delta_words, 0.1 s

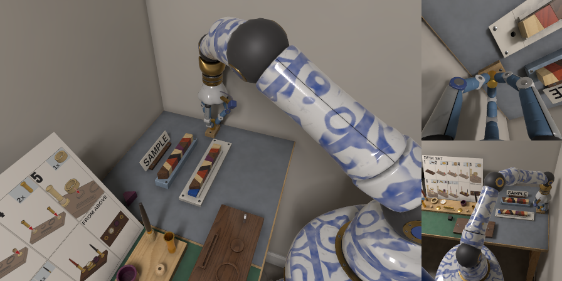R -3 558 706, 0 100 1, -99 0 -14, 13, tips 0 -13 145, 12 7 145, -14 8 146. Base. Camera 606, -1 67 74, 100 2 0

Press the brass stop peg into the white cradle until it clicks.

R up 11 ccw 1 open 17t500529480i466480468m536478468 B500500500
